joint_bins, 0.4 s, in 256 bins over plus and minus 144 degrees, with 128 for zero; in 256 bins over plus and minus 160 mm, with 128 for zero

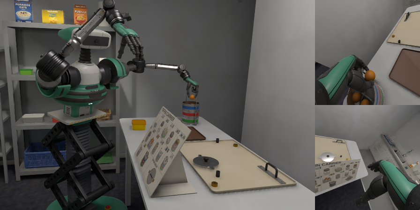R joints 113 33 -52 92 71 -115 49, 494 -136 1275, 0 0 -100, 100 0 0, 96, tips 15 -12 123, 21 106 124, 4 106 125, -13 107 122, -28 104 102. L joints 61 105 -64 60 132 -58 -34, 352 737 979, 5 -17 -98, -96 -27 0, 18, tips 15 -23 125, 15 -70 125, 7 -44 66, -10 -41 60, -21 -41 54. Torso joints 231. Base. Camera 1206 -971 1312, -55 81 -21, 82 57 3

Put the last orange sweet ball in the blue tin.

128 128 128 128 128 128 128 255 128 128 128 128 128 128 128 128 128 128 128 128 128 128 128 129 124 125 116 132 123 118 11 128 128 128 128 128 128 128 128 128 128 128 128 128 128 128 128 128 128 128
